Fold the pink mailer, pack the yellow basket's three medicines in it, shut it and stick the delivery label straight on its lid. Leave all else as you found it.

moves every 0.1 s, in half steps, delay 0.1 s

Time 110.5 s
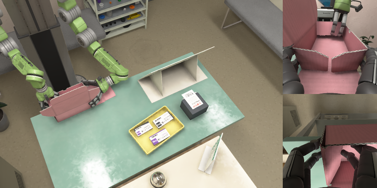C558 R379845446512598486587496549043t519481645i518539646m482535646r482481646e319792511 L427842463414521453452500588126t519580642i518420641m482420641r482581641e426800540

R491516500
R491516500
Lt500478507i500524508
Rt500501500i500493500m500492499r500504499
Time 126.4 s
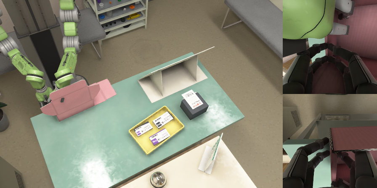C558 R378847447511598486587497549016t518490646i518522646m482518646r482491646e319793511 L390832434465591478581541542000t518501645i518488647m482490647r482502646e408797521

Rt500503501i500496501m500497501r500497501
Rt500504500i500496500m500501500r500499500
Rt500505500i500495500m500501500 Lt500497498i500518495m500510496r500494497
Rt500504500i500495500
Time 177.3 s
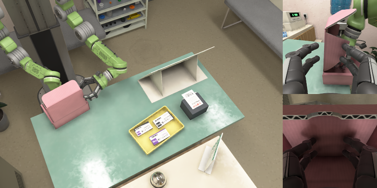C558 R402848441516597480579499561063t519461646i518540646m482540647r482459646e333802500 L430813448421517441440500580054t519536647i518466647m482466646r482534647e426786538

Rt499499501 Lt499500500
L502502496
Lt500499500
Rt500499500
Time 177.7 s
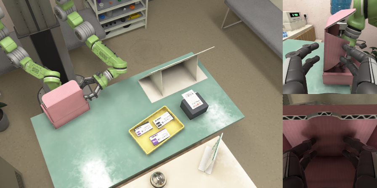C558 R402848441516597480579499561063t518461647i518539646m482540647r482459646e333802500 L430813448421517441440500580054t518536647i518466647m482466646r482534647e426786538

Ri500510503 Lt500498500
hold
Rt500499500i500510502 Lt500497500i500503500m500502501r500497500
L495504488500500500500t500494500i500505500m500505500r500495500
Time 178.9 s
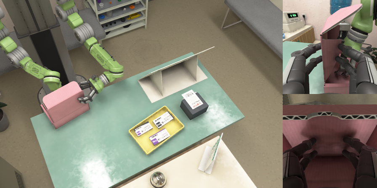C558 R402848441516597480579499561063t518460647i518539646m482540647r482459646e333802500 L423813441420517442441501581032t518527647i518479647m482478647r482520647e425787534

L490502475m500505500
Ri500512502 L495502479m500505500
Lm500505500
Rt501497500i500513502 Lm500505500
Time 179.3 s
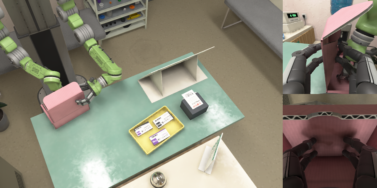C558 R402848441516597480579500561063t518461647i518540646m482540647r482459646e333802500 L422813438420517442441501581032t518527647i518479647m482483647r482521647e425787533

Lt500497500i500505499m500504499r500495499
Lt500490497i500514495m500513495r500486495
Lt500484495i500523491m500521490r500477491
Lt500484494i500522490m500523488r500475489
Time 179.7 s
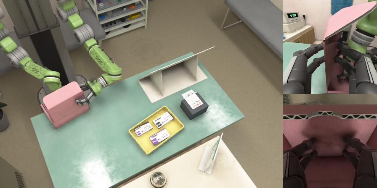C558 R402848441516597480579499561063t519461646i518540646m482540647r482459646e333802500 L422813438420517442441501581012t518518644i518490643m482490645r482513644e425787533

Lt500488496i500517493m500521490r500479491
Rt500496501 L504502500t500492498i500511496m500516493r500484494
L506502501t500497499i500504499m500506498r500494498
Rt500495501 L509502505t500501500i500499500m500499500r500501500
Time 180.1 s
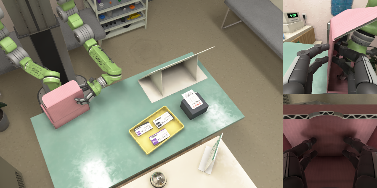C558 R402848441516597480579499561063t519461646i518540646m482540647r482459646e333802500 L422813438420517442441501581006t518515644i518493643m482491645r482512645e425787533

L512502506t500502499i500499499m500499499r500502499
L517502511t500502499i500498499m500499499r500502499
L519502512t500503500i500498499m500498499r500502500
L520502514t500506501i500494501m500494500r500506501
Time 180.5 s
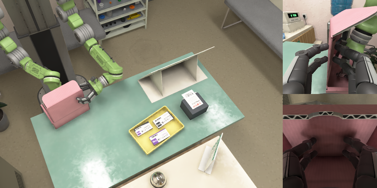C558 R402848441516597480579500561063t518461647i518540646m482540647r482459646e333802500 L424813440421517442441501581014t518518644i518489643m482488645r482515644e426787534

Rt500495501i500513502 L521502515t500515502i500482502m500481501r500515502
L524502519t500523501i500472502m500472500r500524501
Rt500494501 L532502525502496501500t500529501i500469502m500474501r500523501
Rt500494500 L542502533502488501500t500526499i500480501m500482500r500517500
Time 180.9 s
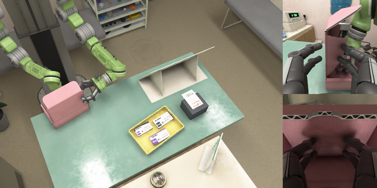C558 R402848441516597480579500561063t518461647i518540646m482540647r482459646e333802500 L430813445421517441440500580062t518542646i518464646m482463646r482536646e427787536

Ri500514502 L551502542500480500500t500509500m500492500r500509500
L559502548501476498500t500496500i500498500m500497500
L561504552501480494500t500491501
R495532502 L561506552501488485500t500493501
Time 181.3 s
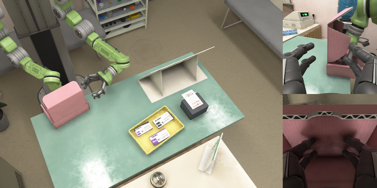C558 R402848441516597480579499561064t518459646i518539646m482540647r482459646e333802500 L441813455431519430429501570078t518548646i518455646m482455646r482544646e424787544

R495520502495504502500i500515502 L554508543499504470500
R492506503491506500500 L543512535501518458500
R496498498487504495500i500508502m500499500r500501501 L535512532504526453500
R503492490480504490500t500508500i500491499m500491499r500510500 L533512532504530453500
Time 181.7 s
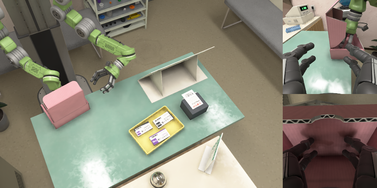C558 R402847441518595476580500560075t518455647i518546648m482540647r482459646e331802502 L451816463433537436438519576074t518545647i518455646m482455646r482544646e428785544

R509496482479502489500t500517498i500472495m500479496r500522497 L529510535504530453500
R515502476480502490500t500528494i500457487m500465489r500535490 L527510536503530450500
R519502472488502492500t500497500i500505500m500509501r500492501 L527510536505530451500
R520502465r500481503 L528510537504530453500
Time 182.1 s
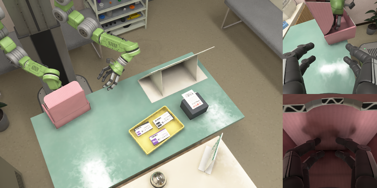C558 R406847436524590465581501558023t518476644i518515641m482515641r482484642e330804503 L458819471438561451465534587074t518545647i518455646m482455646r482544646e431782542

R525500456498504499500 L531510536506528454500
R528500449500506500500i500511501 L531510536505528455500
R530500446500508500500i500507500m500505500 L530508538506526458500
R531500444498510499500i500505500 L531508541507526461500e489494503
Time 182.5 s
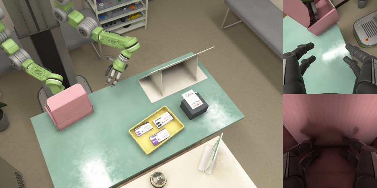C558 R412847426523590464583501555063t518460646i518539646m482540647r482461646e338802496 L465822479453580464495538592074t518545647i518455646m482455646r482544646e430782542

R531500444498510499500m500502500 L533506541508526462500
R531500444498508499500 L535504542508526462500
R531500444500508500500 L534504544508524462500e485508508
R531498444500508500500m500499500 L533504546509524460500
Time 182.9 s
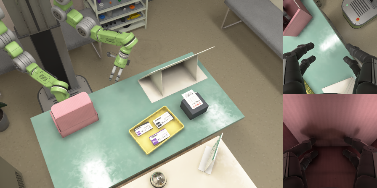C558 R419847414521590462587501550066t518460647i518542646m482542647r482460646e347797487 L473824489471593476521531593074t518545647i518455646m482455646r482544646e427782544

R531498444498506499500 L534504547511524461500
R532498447498504499500i500500501 L535504545510524463500
R534498448 L535504545510526463500
R533498445i500499501m500499500 L535504545508526462500
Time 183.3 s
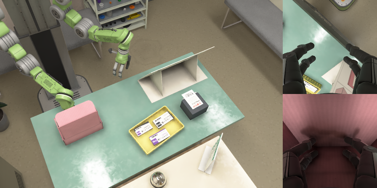C558 R426847402519590462588501547066t518460647i518542647m482541647r482460646e356791478 L482825498495599486544515588074t518545647i518455646m482455646r482544646e423789546

R533498445498502499500 L532504543508522466500e473520518
R530496450i500498500e541460456 L528504537507518470500e483498511
R510486485 L515502523506512480500
R485474526500500500500 L503500511
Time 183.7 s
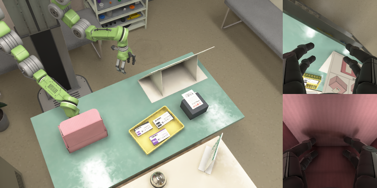C558 R432846393519590461589501546064t518460647i518540647m482541647r482460646e363784470 L488826506513599490557501582074t518545647i518455646m482455646r482544646e418792550

R469456547504500502500
R463444551509500505500 Le504514497
R456428547517500506500
R449420546524502510500
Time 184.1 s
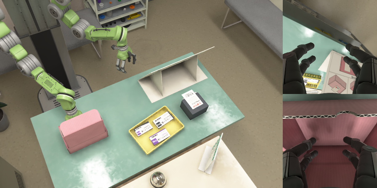C558 R424835403517593467589501546064t518460647i518540647m482541647r482460646e358787476 L488825506514599490558500582074t518545647i518455646m482455646r482544646e418793549

R438428551530508507500
R426446561534516499500
R415468569537524490500
R411482573538528483500e432512528
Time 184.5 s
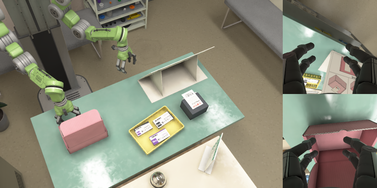C558 R411824415516598486593490536064t518460647i518540647m482541647r482460646e350784478 L489826506514599490558500582074t518545647i518455646m482455646r482544646e419793549

R407492576539530482500
R409494577539530482500
R412496576540530482500
R416496572538530483500
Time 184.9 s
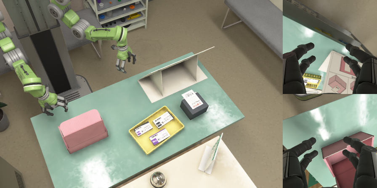C558 R393822431528596507595471511064t518460647i518540647m482541647r482460646e334786488 L488826506514599490558500582074t518545647i518455646m482455646r482544646e419793549

R431498559531524487500
R451498542522516491500
R472498524513508496500
hold
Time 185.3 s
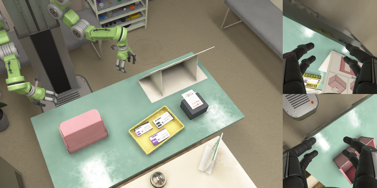C558 R382821441537591517593464493064t518460647i518540647m482541647r482460646e326785496 L488825506514599490558500582074t518545647i518455646m482455646r482544646e419793549

hold
hold
hold
hold
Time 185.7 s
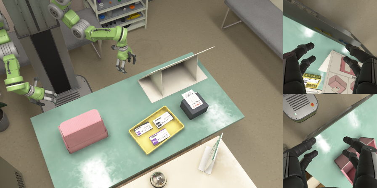C558 R382822441537591518593464493064t518460647i518540647m482541647r482460646e326785496 L488826506514599490558500582074t518545647i518455646m482455646r482544646e419793549

R496498503 L496498503
R494500504 L495496506
L496496507
R495500502
